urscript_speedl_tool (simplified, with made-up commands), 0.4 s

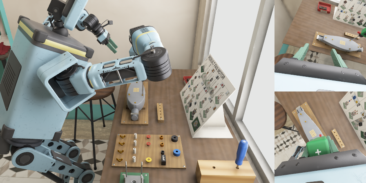R 31 491 1114, 12 94 31, 94 -1 -35, 42. L -137 467 1349, 63 77 2, 2 0 -100, 75. Base. Camera 716, 0 49 87, 100 0 0

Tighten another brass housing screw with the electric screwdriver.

right: speedl(in_tool([0.001, 0.001, 0.003, 0.00, 0.00, 0.00]), a=5)
right: rq_move(181)
left: speedl(in_tool([0.000, 0.000, 0.000, 0.00, 0.00, 0.00]), a=5)
left: rq_move(82)
set_base([0.000, 0.000, 0.000])
